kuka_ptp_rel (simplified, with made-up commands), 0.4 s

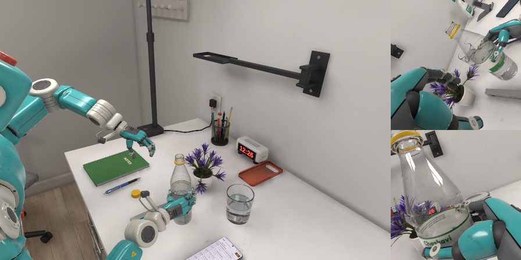R joints 21 26 -20 106 -2 -20 105, 458 -95 859, 62 77 -16, 78 -58 22, 50, tips 16 1 83, 12 61 84, 2 59 83, -9 58 80, -18 56 72. L joints 123 44 -109 112 75 -37 42, 404 34 932, 18 -18 -97, -74 62 -25, 45, tips 10 -3 82, 15 -58 83, 4 -58 83, -7 -27 43, -14 -25 39. Torso joints 252. Camera 165 -572 1334, 51 73 -45, 83 -56 2

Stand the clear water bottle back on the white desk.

R: PTP_REL {A1 -1.17, A2 -0.96, A3 0.67, A4 -2.32, A5 0.07, A6 3.92, A7 0.36}
R: GRIP(35.2)
L: GRIP(45.0)
